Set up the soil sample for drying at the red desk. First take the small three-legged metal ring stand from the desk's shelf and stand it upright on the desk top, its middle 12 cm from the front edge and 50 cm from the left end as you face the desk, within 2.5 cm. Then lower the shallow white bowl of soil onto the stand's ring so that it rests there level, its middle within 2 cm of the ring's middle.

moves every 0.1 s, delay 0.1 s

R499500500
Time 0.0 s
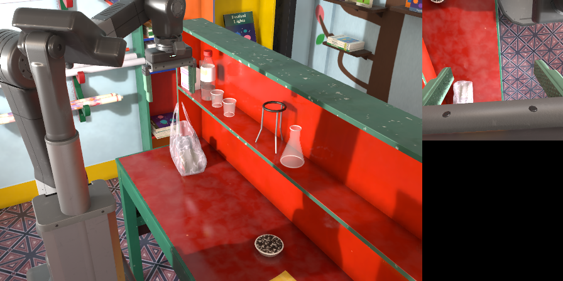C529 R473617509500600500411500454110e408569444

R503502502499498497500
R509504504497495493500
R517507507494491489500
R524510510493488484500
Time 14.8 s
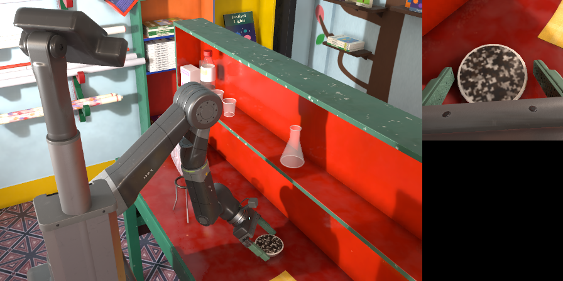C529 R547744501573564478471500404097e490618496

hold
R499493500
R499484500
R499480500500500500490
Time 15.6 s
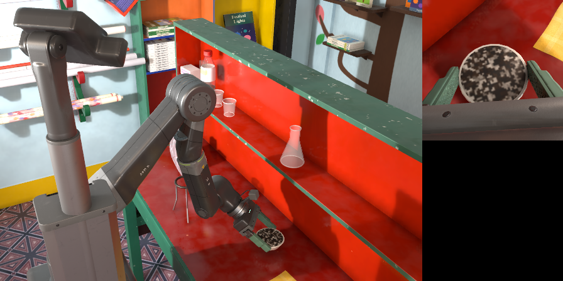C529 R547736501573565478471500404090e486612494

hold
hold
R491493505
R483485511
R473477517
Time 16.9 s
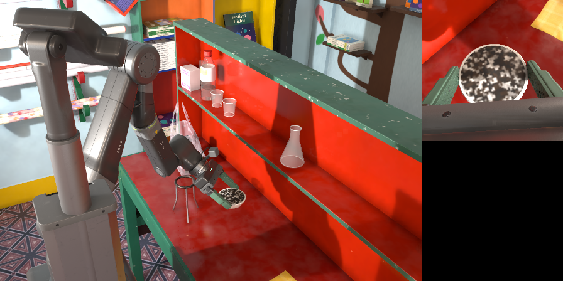C529 R515709522573565478471500404090e451591503

R460475525
R459482527
R457488529
R456494529
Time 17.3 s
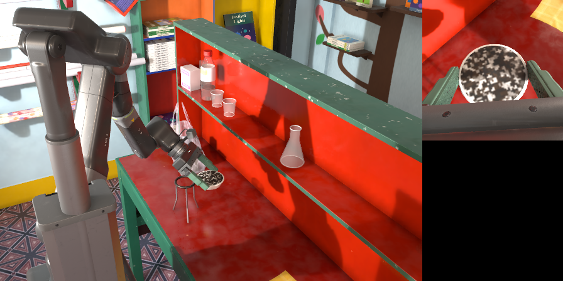C529 R500701532573564478471500404090e434586503

R457499528
R464508524
R473514519
R484516510
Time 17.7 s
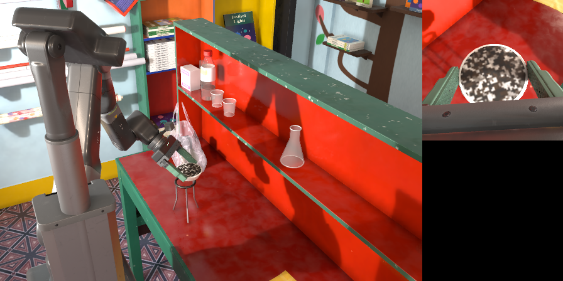C529 R482701543573564478471499404090e423587509

R494515503
R499511499
R500507499
hold
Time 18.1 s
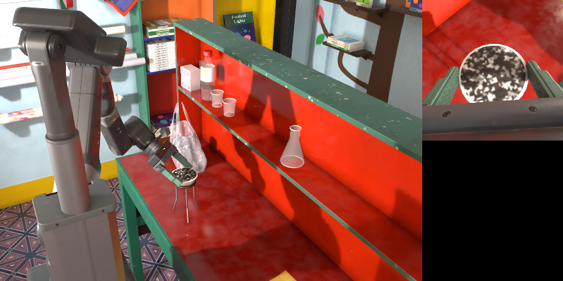C529 R478707546573564477471499404090e421591515

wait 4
R500500498
hold
hold
R499499499
hold
hold
hold
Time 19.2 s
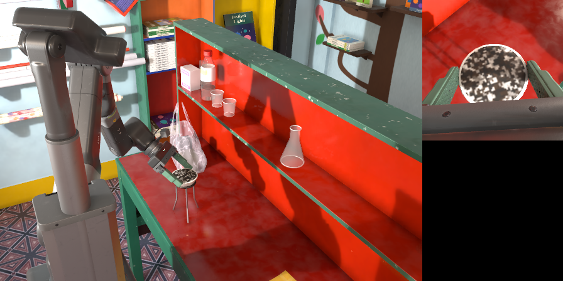C529 R478708546573564478471500404090e421592516

R500499499500500500520
hold
hold
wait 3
R497497500
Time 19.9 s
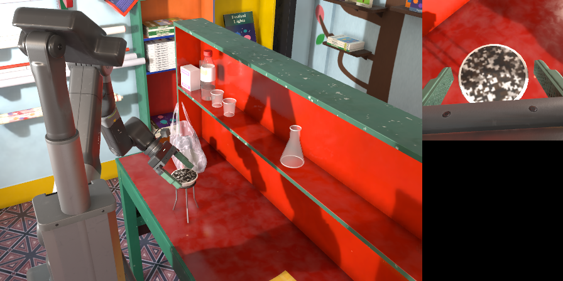C529 R478708546573564478471499404110e421592516

R491490501
R483480503
R475470506
R471466508
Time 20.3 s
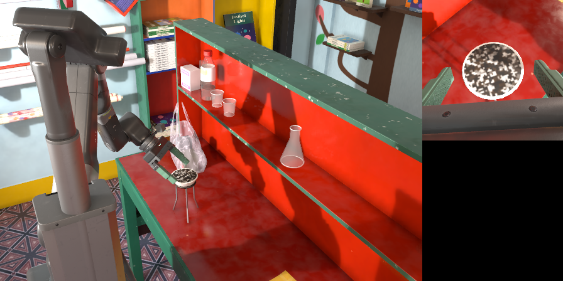C529 R473702548573564478471500404110e418590513

R472468508
R477473505
R484481503
R491489502
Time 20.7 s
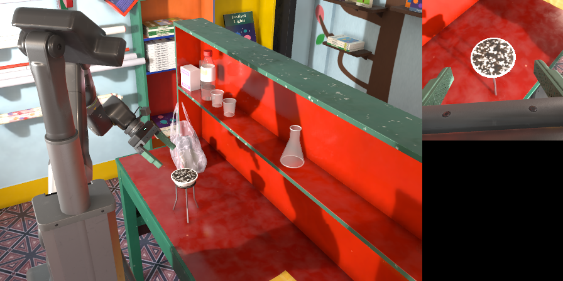C529 R462689551573564478471500404110e411584505

R496495501
hold
hold
hold
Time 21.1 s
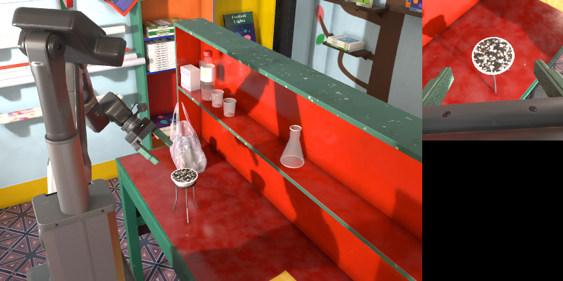C529 R461688551573564478471499404110e410583503

hold
hold
hold
hold
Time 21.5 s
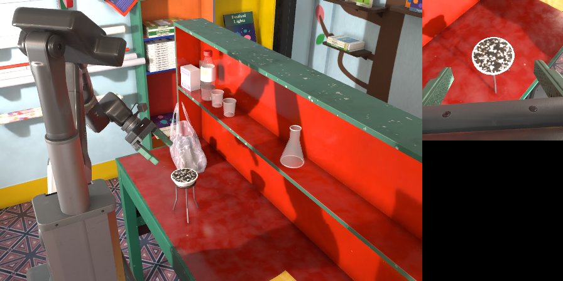C529 R461688551573564478471499404110e410583503

hold
hold
hold
hold
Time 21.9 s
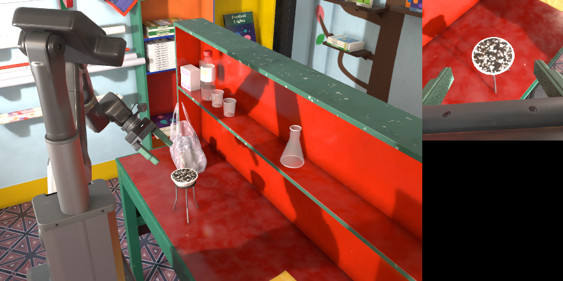C529 R461688551573564478471499404110e410583503

done
